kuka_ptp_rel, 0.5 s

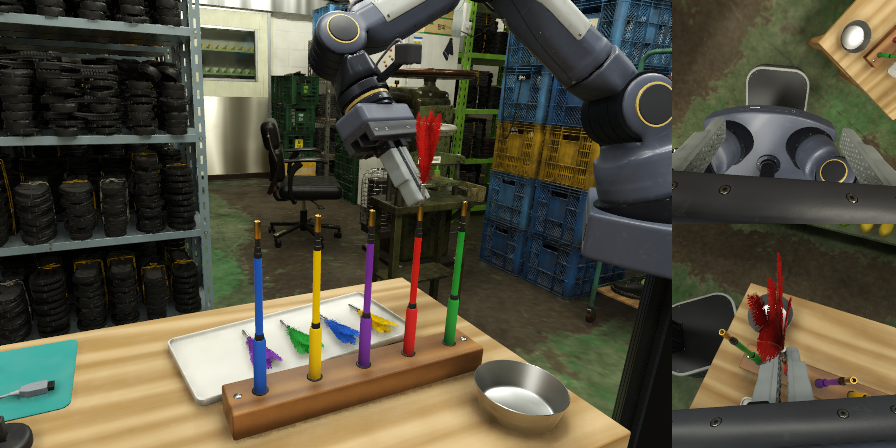R joints 54 33 18 76 9 78 60, 440 -440 259, 14 60 -79, 98 -21 1, 6. L joints -64 23 -12 64 -8 110 50, 307 -31 577, 0 0 -100, 0 -100 0, 110. Torso joints 593. Camera 985 -269 384, -85 -44 -29, -47 88 3

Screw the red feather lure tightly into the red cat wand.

R: PTP_REL {A1 3.51, A2 -17.30, A3 -1.75, A4 30.49, A5 20.62, A6 -41.20, A7 23.08}
R: GRIP(0.0)
L: PTP_REL {A1 -0.02, A2 0.08, A3 0.01, A4 0.10, A5 0.01, A6 -0.14, A7 0.05}
SET_torso({t1 0.8})
